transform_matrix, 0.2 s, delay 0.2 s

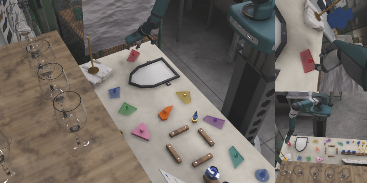R 521 -381 66, -9 -30 -95, 96 -29 0, 19, tips 15 23 124, 15 71 125, 6 44 73. Camera 989 911 1151, -24 -64 -73, -93 37 -1
matrix: 0.275 0.957 -0.089 0.521 0.909 -0.289 -0.299 -0.381 -0.312 0.001 -0.950 0.066; gripper: 0.019; thumb: 0.015 0.023 0.124; index: 0.015 0.071 0.125; middle: 0.006 0.044 0.073

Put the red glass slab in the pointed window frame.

matrix: -0.032 0.999 0.030 0.521 0.773 0.044 -0.633 -0.377 -0.634 0.003 -0.773 0.042; gripper: 0.023; thumb: 0.015 0.021 0.124; index: 0.015 0.073 0.125; middle: 0.006 0.044 0.074
